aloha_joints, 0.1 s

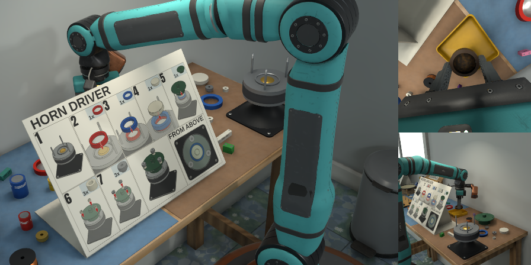R joints -25 -4 113 4 75 46, 531 231 70, -10 3 -99, 39 92 -1, 56. Base. Camera -501 712 818, 65 -50 -58, -61 -79 0
[-0.428, -0.065, 1.978, 0.070, 1.304, 0.808, 0.51, 0.000, 0.000, 0.000]

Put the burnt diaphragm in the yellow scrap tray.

[-0.450, -0.041, 1.986, 0.074, 1.261, 0.851, 0.42, 0.000, 0.000, 0.000]
